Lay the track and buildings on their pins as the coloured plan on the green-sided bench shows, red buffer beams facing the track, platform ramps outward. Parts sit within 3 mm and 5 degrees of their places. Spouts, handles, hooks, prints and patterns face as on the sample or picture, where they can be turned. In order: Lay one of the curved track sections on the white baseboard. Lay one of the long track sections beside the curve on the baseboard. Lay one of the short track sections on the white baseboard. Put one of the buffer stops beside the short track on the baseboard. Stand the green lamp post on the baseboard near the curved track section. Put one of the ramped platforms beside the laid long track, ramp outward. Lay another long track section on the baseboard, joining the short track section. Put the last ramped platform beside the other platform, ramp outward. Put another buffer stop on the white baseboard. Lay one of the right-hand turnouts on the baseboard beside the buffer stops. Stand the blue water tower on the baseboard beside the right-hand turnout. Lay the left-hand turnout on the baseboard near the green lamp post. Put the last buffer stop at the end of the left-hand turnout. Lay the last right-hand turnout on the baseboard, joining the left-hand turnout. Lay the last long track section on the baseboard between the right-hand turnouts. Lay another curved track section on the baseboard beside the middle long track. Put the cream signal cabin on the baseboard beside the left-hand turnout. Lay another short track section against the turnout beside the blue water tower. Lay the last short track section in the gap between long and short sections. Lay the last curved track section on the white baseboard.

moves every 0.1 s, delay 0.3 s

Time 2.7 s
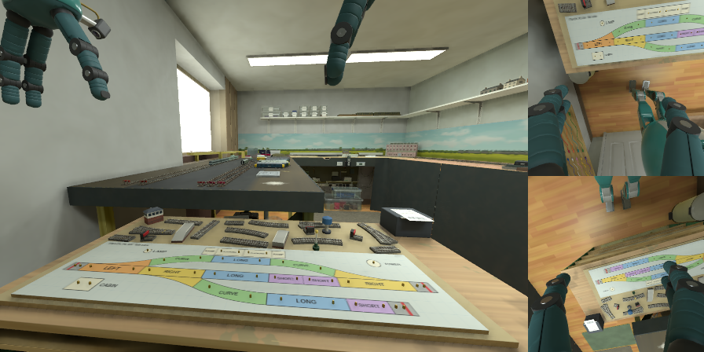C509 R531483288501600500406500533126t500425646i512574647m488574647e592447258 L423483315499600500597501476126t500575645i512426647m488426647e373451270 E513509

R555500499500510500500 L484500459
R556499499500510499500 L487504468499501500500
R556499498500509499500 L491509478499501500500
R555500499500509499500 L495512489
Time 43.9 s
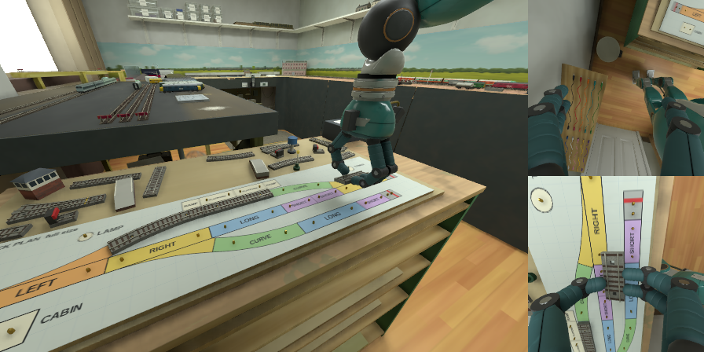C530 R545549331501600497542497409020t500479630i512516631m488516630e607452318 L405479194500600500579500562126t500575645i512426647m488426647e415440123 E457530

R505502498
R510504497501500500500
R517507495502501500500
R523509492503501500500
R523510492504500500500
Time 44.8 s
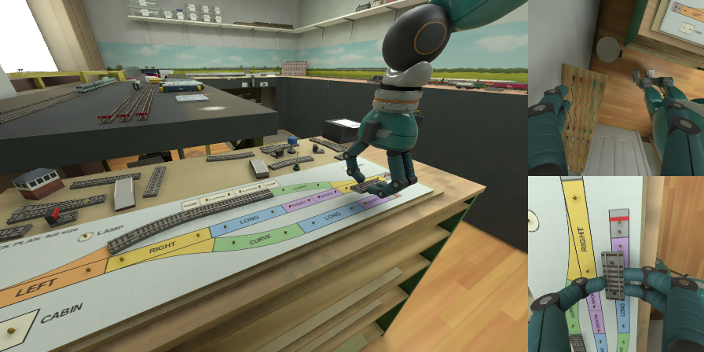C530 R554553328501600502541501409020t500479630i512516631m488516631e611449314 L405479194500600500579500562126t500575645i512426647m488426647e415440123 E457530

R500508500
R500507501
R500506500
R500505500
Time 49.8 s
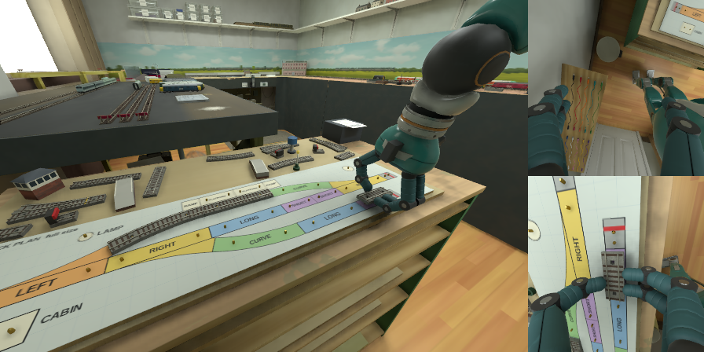C530 R556557328493598520540521411020t500479630i512516631m488516630e613447311 L405479194500600500579500562126t500575645i512426647m488426647e415440124 E457530

hold
hold
Rt500509494i500496499m500496499
Rt500503498i500499500m500499500
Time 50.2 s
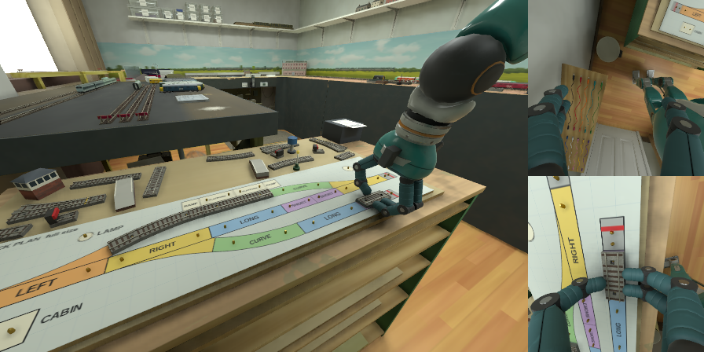C530 R556560328493598520540521411020t500479630i512515630m488515630e612449312 L405479194500600500579500562126t500575645i512426647m488426647e415441124 E457530

Rt500499500i500501500m500501500
Rt500498500i500502500m500502500
Rt500497500i500504501m500504501
Rt500495500i500505501m500506501
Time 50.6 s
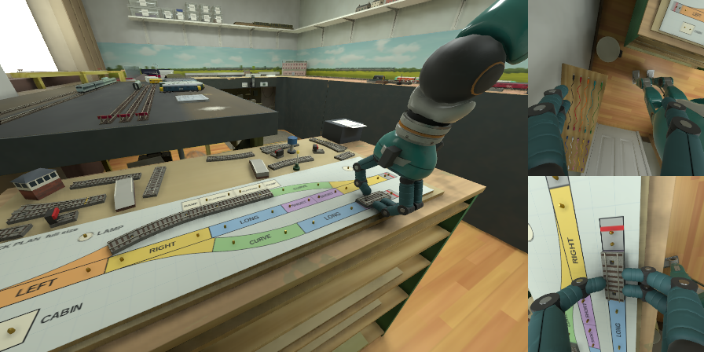C530 R556560328493598519540521411020t500478630i512515630m488515629e612449312 L405479194500600500579500562126t500575645i512426647m488426647e415441124 E457530

Ri500511501m500511501
Ri500512501m500512502
Ri500512501m500512502
Ri500510502m500510503
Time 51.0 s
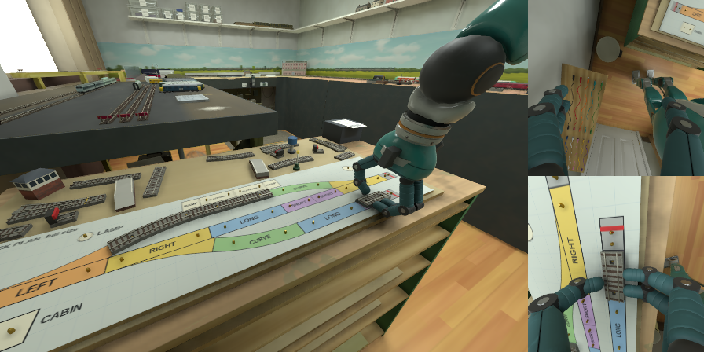C530 R556560328493598520540521411024t500476630i512517629m488517629e612449312 L405479194500600500579500561126t500575645i512426647m488426647e415440124 E457530

Rt500500499m500509503
hold
R501502499t500501500i500505503m500507504
R501497500
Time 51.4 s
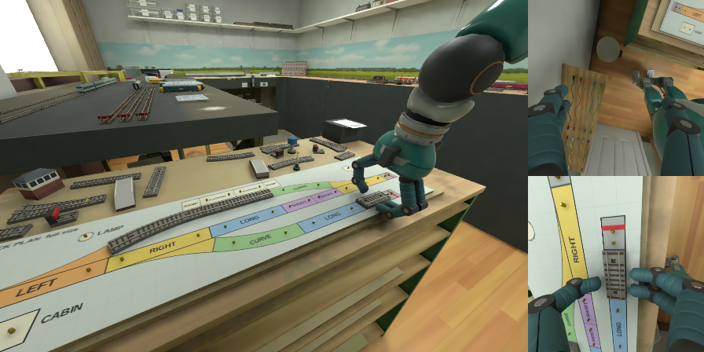C530 R556560328493598520540521411036t500473630i512526629m488525629e612449312 L405479194500600500579500562126t500575645i512426647m488426647e415441124 E457530

R501492502i500504503
R499487510499502500500i500500502m500504503
R497485519498504500500i500496500m500497500
R496490530498506499500i500495499m500494499
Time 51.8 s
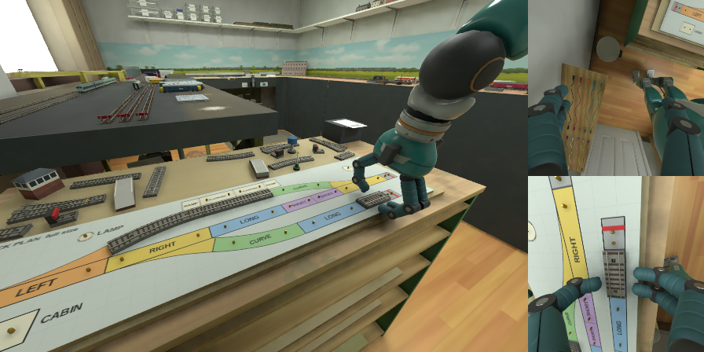C530 R556558328493598519540520411040t500473630i512530631m488530632e612448312 L405479194500600499579500561126t500575645i512426647m488426647e415440124 E457530

R495496540497508499500m500494498
R494500547495509499500m500496498
R493500551495510499500
R493500551496510499500i500499499e483517519
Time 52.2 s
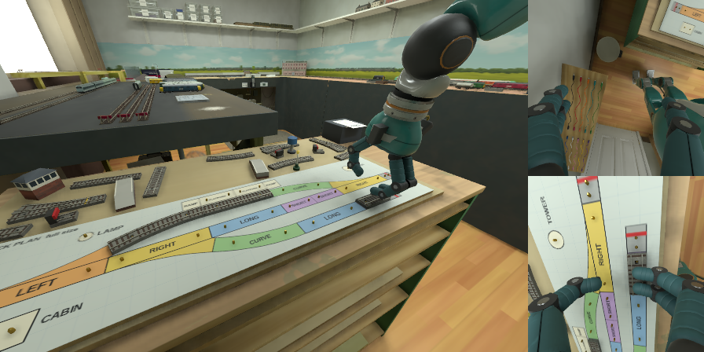C530 R555554338495598517534517408037t500474630i512527632m488528632e612446311 L405479194500600500579500562126t500575645i512426647m488426647e415441124 E457530

R494500551496510499500e480518520
R494500552496511499500
R495501551495511499500
R494500552496510499500
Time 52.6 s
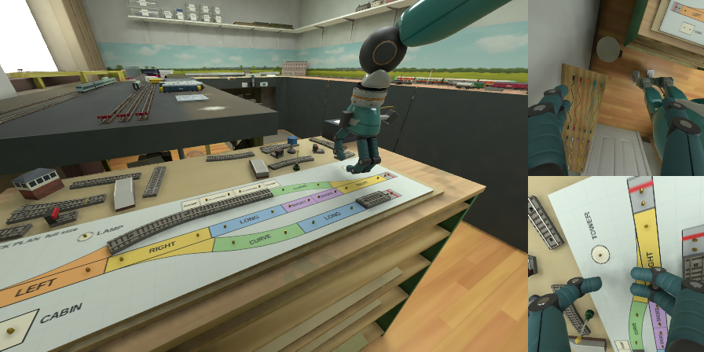C530 R552554359498600510520510403035t500474630i512526631m488525631e607454318 L405479194500600500579500561126t500575645i512426647m488426647e415440123 E457530

R495500551496510500500
R496501545496509500500
R496500538497508500500
R498500527499506499500
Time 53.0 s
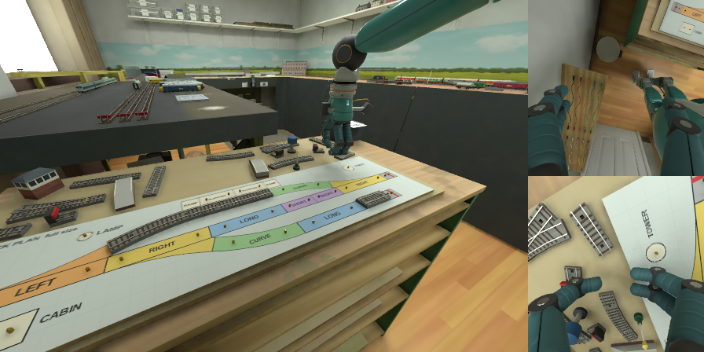C530 R550553378500600503507503400035t500474630i512525630m488525631e596463327 L405479194500600500579500561126t500575645i512426647m488426647e415440124 E457530

R500500516500504499500
R500500507
hold
R501500501
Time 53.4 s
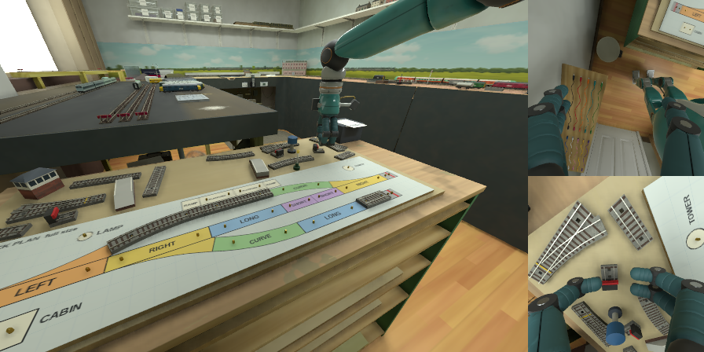C530 R548553395500600497495497400035t500474630i512525630m488525631e582473333 L405479194500600500579500562126t500575645i512426647m488426647e415440123 E457530

hold
hold
R499501500
R497501500
R496502501
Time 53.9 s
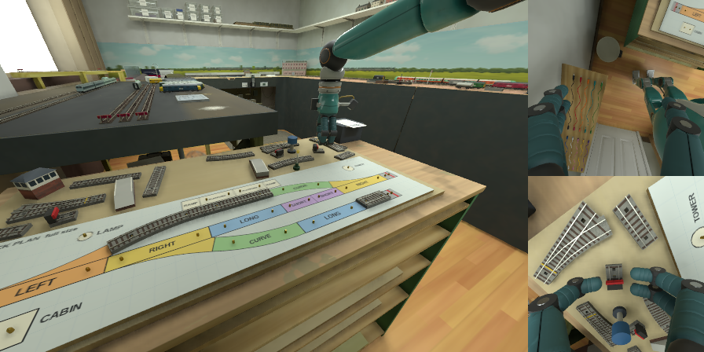C530 R548553396500600497494497400035t500474630i512525630m488525631e580474334 L405479194500600500579500562126t500575645i512426647m488426647e415440124 E457530

R496504501500499500500
R497506500
R499508500
R500510500
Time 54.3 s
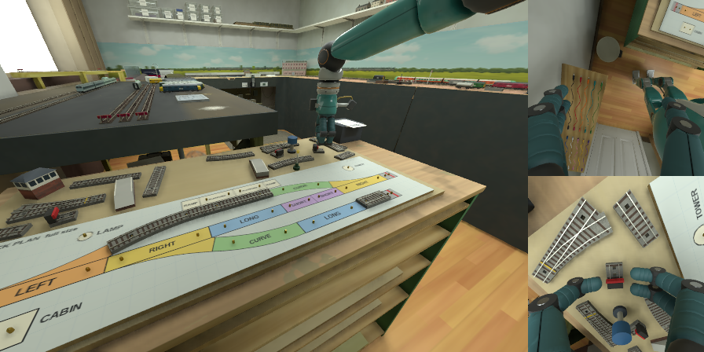C530 R547554397500600497495497400035t500474630i512525630m488525631e579474334 L405479194500600500579500562126t500575645i512426647m488426647e415440124 E457530

R500511500
R500510500
R500509500
R500508500
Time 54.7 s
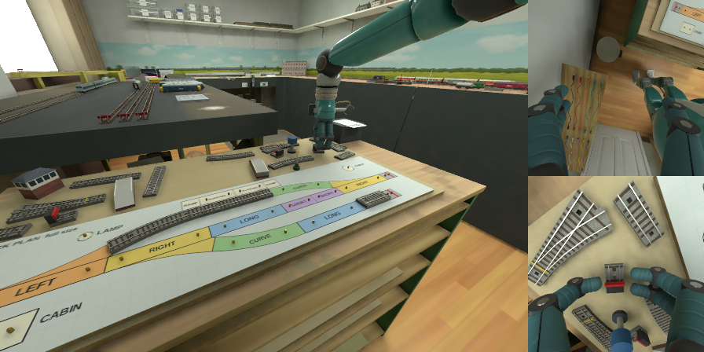C530 R546558397500600497495497400035t500474630i512525630m488525631e578476334 L405479194500600500579500561126t500575645i512426647m488426647e415440124 E457530

R500507500
R500505500
hold
R500503499500500500500
